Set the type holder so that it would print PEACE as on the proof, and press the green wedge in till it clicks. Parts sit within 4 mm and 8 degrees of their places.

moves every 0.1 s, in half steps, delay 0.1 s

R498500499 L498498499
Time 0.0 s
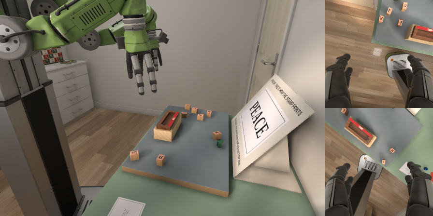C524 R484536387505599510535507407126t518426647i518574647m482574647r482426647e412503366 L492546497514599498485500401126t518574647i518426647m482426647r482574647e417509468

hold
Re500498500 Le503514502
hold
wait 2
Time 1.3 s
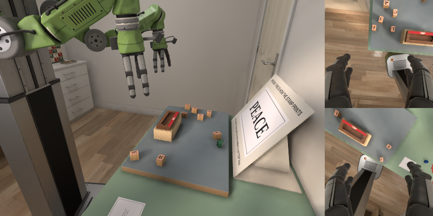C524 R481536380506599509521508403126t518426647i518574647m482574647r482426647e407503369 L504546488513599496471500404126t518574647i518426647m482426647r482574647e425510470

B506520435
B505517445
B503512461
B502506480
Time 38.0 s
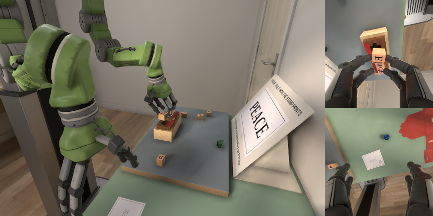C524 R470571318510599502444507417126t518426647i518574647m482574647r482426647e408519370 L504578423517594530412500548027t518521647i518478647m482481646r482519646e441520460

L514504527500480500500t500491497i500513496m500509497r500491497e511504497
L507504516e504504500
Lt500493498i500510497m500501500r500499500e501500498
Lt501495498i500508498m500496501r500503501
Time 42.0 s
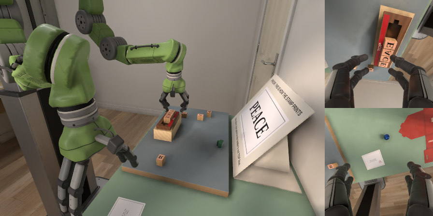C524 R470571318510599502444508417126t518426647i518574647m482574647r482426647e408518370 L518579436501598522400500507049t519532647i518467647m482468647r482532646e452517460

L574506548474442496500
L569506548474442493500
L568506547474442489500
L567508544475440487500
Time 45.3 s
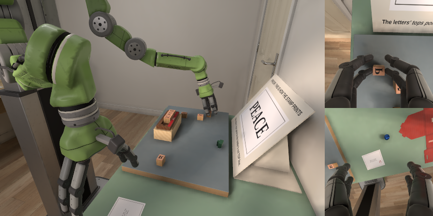C524 R471571319510599502444507417126t518426647i518574647m482574647r482426647e408518370 L566598463535593488467500405022t519519646i518481646m482479647r482521647e470520471

L497482501t500490496i500515494m500524490r500476490
L495464497500502500500t500511506i500485508m500501501r500499501
L479444485500516500500
L457438471500532500500t500509504
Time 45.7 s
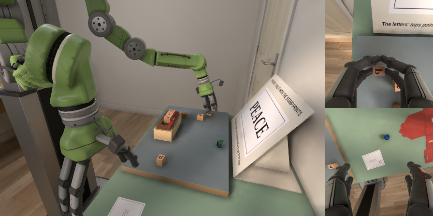C524 R471571319510599502444507417126t518426647i518574647m482574647r482426647e408518370 L566595463535593488467500406000t519511643i518495641m482479646r482521646e469519470

L436444455500546500500i500494501r500497500
L423458445500554500500r500496500
L418470439499558502500m500504500
L418476439499560502500m500504499r500496499
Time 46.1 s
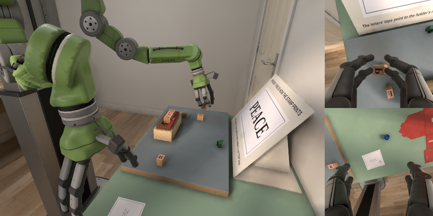C524 R470571319510599502444507417126t518426647i518574647m482574647r482426647e408518370 L555584455531593479442501418022t519519647i518481647m482478647r482522648e458520470

L418480439499562502500m500505499r500495499
L419480441499562502500m500505498r500495498
L419478441499562502500m500505498
L421478442499562502500m500506498r500494498
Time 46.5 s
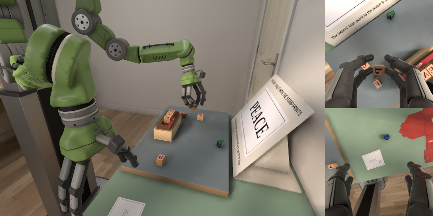C524 R471571319510599502444507417126t518426647i518574647m482574647r482426647e408518370 L536579441518593468411501454023t519520647i518481646m482479647r482521647e447520469

L419478441498562503500
L419478438498562503500r500494498
L417478437499562502500
L417482437499558502500m500507498r500493498
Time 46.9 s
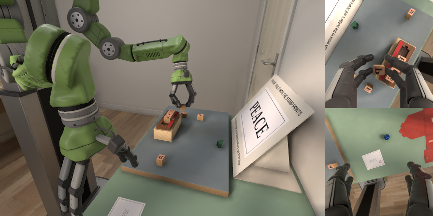C524 R470571319510599502444507417126t518426647i518574647m482574647r482426647e408518370 L520574428503593463400501495023t519520647i518481646m482479647r482521647e442519468

L419496441498552503500
L430514450498544503500
L455528467499530502500m500508497r500493497
L478532486499516502500r500492497
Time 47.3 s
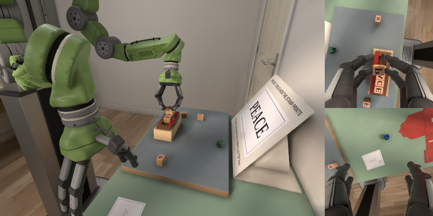C524 R470571319510599502444507417126t518426647i518574647m482574647r482426647e408518370 L506574418491593464403501525023t519520647i518481646m482479647r482521647e439518468

L494522499
L499508502m500508498
Lm500509498r500491498
hold
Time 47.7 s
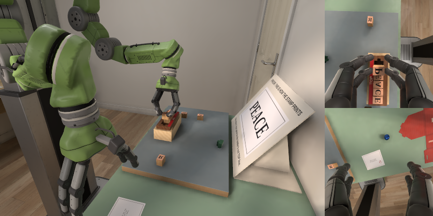C524 R471571319510599502444507417126t518426647i518574647m482574647r482426647e408518370 L503579416488593465405500532023t519520647i518481646m482479647r482521647e439520467

hold
L498504499
L498512499501502498500m500510497r500490497
L497516501
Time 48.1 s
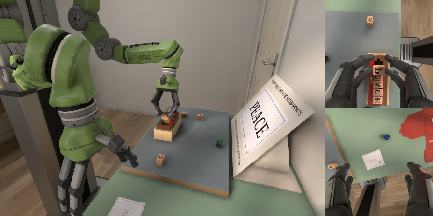C524 R470571319510599502444507417126t518426647i518574647m482574647r482426647e408518370 L503579416488593465405500532023t519520647i518481646m482479647r482521647e439520467

L499518502
L498516503r500489497
L499516502m500511497
L499514502500500500500
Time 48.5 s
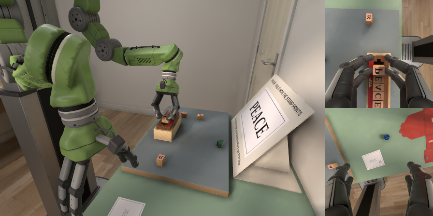C524 R471571319510599502444507417126t518426647i518574647m482574647r482426647e408518370 L503582416488593465406500533023t519520647i518481646m482479647r482521647e439521467

L499512502
L500508504m500511496r500489496
Lr500488496
Lm500512496
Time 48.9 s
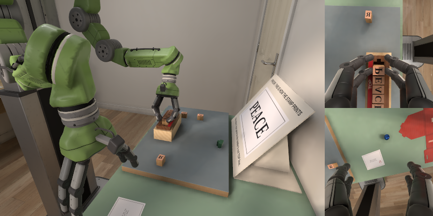C524 R470571319510599502444507417126t518426647i518574647m482574647r482426647e408518370 L503585416488593465406500533023t519520647i518481646m482479647r482521647e440521467

L499500502
hold
Lr500488496
Lt500503499i500497500m500510496r500490496
L497498501t500508500i500492500m500503497r500497497
Lt500512500i500488500m500497497r500503497
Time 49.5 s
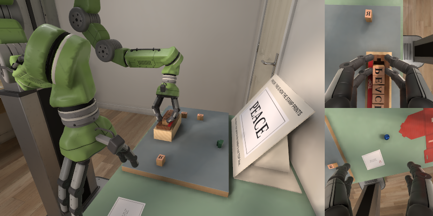C524 R470571319510599502444507417126t518426647i518574647m482574647r482426647e408518370 L503586417488593465406500533024t519520647i518480646m482479647r482521647e440521467

Lm500495498r500505498
Lm500494499r500506499
Lm500493502r500507502
Lm500494502r500506502
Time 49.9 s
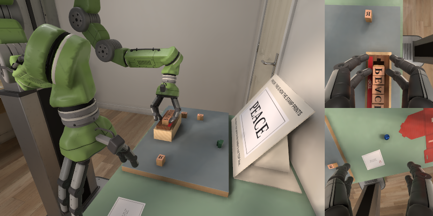C524 R470571319510599502444507417126t518426647i518574647m482574647r482426647e408518370 L503585417488593465406500533047t519532647i518469647m482475644r482525644e439521467

Lm500495502r500505502
L499496502
L500484500
L506470499500502500500
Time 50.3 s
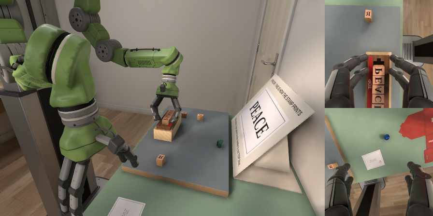C524 R471571319510599502444507417126t518426647i518574647m482574647r482426647e408518370 L503585417488593465406500533048t519532647i518468647m482468647r482532647e439521467

L524464491507518497500
L544468482513534494500
L561480474518548490500
L569494472522556488500
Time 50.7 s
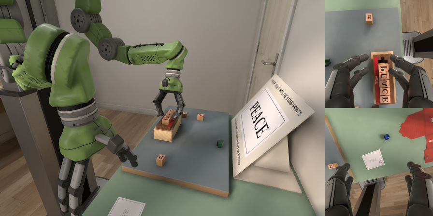C524 R470571319510599502444507417126t518426647i518574647m482574647r482426647e408518370 L508579415486595471410501544048t519532647i518468647m482468647r482532647e446519464

L569504472521558485500
L565506472519558481500
L558506475515558479500
L557506476512560477500
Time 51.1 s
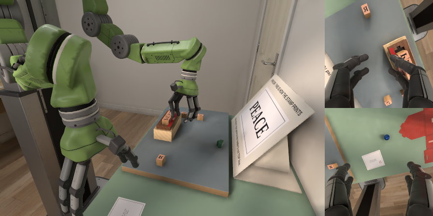C524 R471571318510599502444507417126t518426647i518574647m482574647r482426647e408518370 L522580410488599490434499575048t519532647i518468647m482468647r482532647e462516454

L556508478511560474500
L556508478510560473500
L558508479505558473500
L558510479502558473500
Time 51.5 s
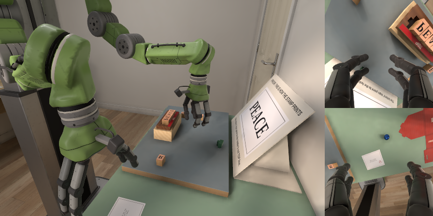C524 R470571318510599502444507417126t518426647i518574647m482574647r482426647e408518370 L536582404504600501476500597048t519532647i518468647m482468647r482532647e469515445

L558510479501560472500
L560510479499560471500
L562512480495560471500
L564518481491558473500
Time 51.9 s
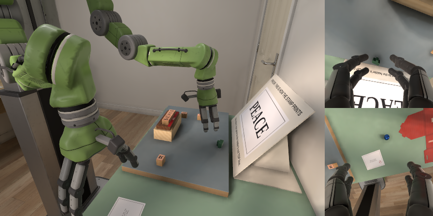C524 R471571318510599502444507417126t518426647i518574647m482574647r482426647e408518370 L547583400519598498513500599048t519532647i518468647m482468647r482532647e471516444

L557528484490552478500
L548534487491544480500
L528538494492528486500
L510532499494514491500
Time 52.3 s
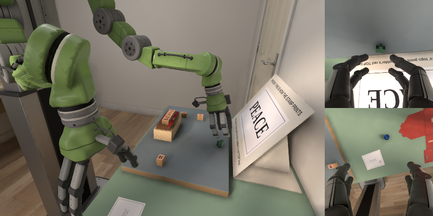C524 R470571318510599502444507417126t518426647i518574647m482574647r482426647e408518370 L559589395530594484548500588048t519532647i518468647m482468647r482532647e475516445

L499518502
L498506503
L498500503499500497500
hold
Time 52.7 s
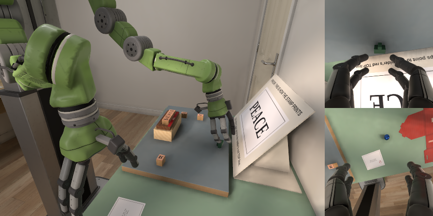C524 R470571318510599502444507417126t518426647i518574647m482574647r482426647e408518370 L561593395532592479554500584048t519532647i518468647m482468647r482532647e476517445

hold
L500510500t500497500i500503500m500503500r500497500
L500524500500498500500t500495500i500505500m500505500r500495500
L499530502t500495500m500505500r500495500
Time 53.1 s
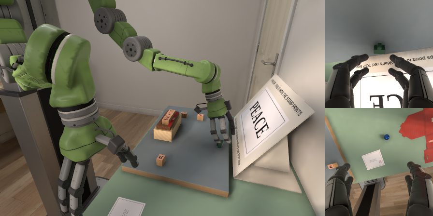C524 R470571319510599502444507417126t518426647i518574647m482574647r482426647e408518370 L561594395533592479554500584047t519532647i518469647m482468647r482532647e476517445

L498526503500498500500t500496499i500505499m500505499r500495499
Lt500488496i500517495m500517495r500483495
L499502502t500497499i500503499m500504499r500496499
Lt500503501i500496501m500496501r500504501
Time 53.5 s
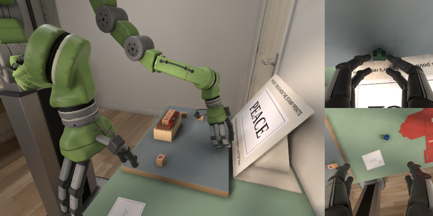C524 R471571318510599502444507417126t518426647i518574647m482574647r482426647e408518370 L561599395533592480553500585030t519523645i518478645m482478645r482522645e477517444

Lt500505502i500494502m500492503
hold
Lt500496501i500503501m500504501r500497501
Lt500495500m500505500
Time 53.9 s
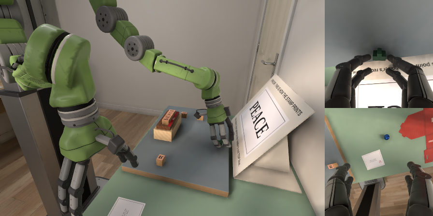C524 R470571319510599502444507417126t518426647i518574647m482574647r482426647e408518370 L561599395533592480553500585037t519527647i518474646m482474647r482526646e477517444

Lt500494500i500505500m500505500r500496500
Lt500496499i500505499m500505499r500496499
Lt500490496i500514495m500514495r500487495
Lt500485494i500522491m500521491r500479492
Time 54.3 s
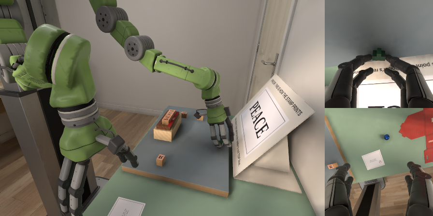C524 R471571318510599502444507417126t518426647i518574647m482574647r482426647e408518370 L561599395533592480553500585028t519521647i518478647m482480647r482521646e477517444

L497490501i500521492m500516493r500484494
L496474502t500487496i500519494m500507498r500493498
L488458504500488500500t500489497i500516495m500500501r500500501
L474444512498470499500t500492498i500512497m500498502r500502502
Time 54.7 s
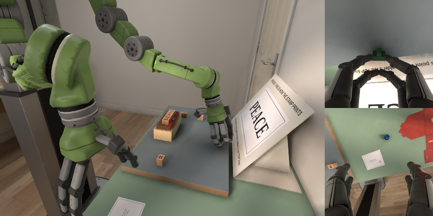C524 R471571318510599502444507417126t518426647i518574647m482574647r482426647e408518370 L561597395533592480553500585025t519520646i518479646m482495641r482507641e476517445

L453446518500452500500t500494498i500510497m500495502r500505502
L438456525500440500500t500495498i500507498m500494502r500506502
L429470527500436500500t500496499i500506499m500493502r500507502
L427480530500434500500t500497499i500504499m500494502r500506502
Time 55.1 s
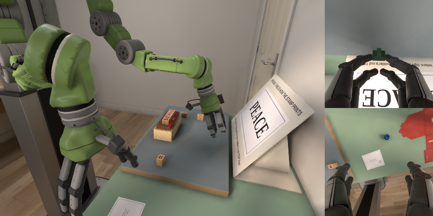C524 R470571319510599502444507417126t518426647i518574647m482574647r482426647e408518370 L553587398537592490526500597026t519520647i518479646m482490644r482511644e466521448

L430486530500432500500i500504499
L433488529502432501500t500497499i500504499m500497501r500503501
L433488529502432501500i500505499m500499500r500500499e477504500
L433486529500432500500t500496498i500507498m500501499r500498499e479504499
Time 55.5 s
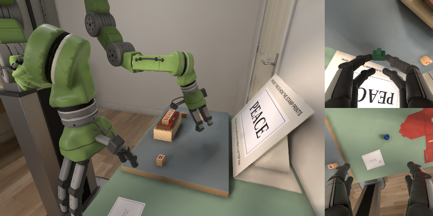C524 R470571318510599502444507417126t518426647i518574647m482574647r482426647e408518370 L539584404538592507480501598027t519521647i518478647m482485645r482517646e456524450

L433488529500432500500t500495499i500508498m500503499r500497499e484502499
L433486529502432501500t500493498i500510497m500505499r500496499
L430486530501432503500t500491498i500513496m500507498r500493498
L426486532501432503500t500492497i500512496m500504498r500496498
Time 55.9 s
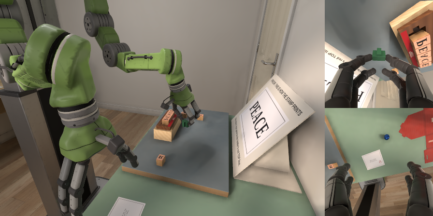C524 R470571319510599502444507417126t518426647i518574647m482574647r482426647e408518370 L524581411530592526433501574026t519520647i518479647m482488644r482514644e451524451

L428488533502436501500t500494498i500509497m500499500r500501500
L431490532502442501500t500496499i500507498m500496502r500504502
L440496529502456501500t500497499i500505498m500495502r500505502
L456502522502474501500t500497499i500504499m500495502r500505502
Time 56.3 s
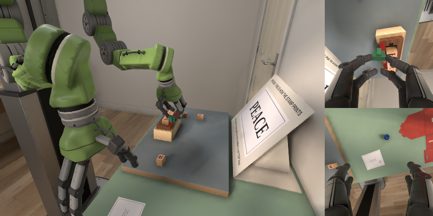C524 R470571318510599502444507417126t518426647i518574647m482574647r482426647e408518370 L511579417518592534410501544026t519520647i518479647m482489644r482513644e448522453

L473506514501488503500t500497499i500503499m500496501
hold
L496500502500498500500i500505499m500500499r500500499
Lt500496498i500507498m500502499r500498499
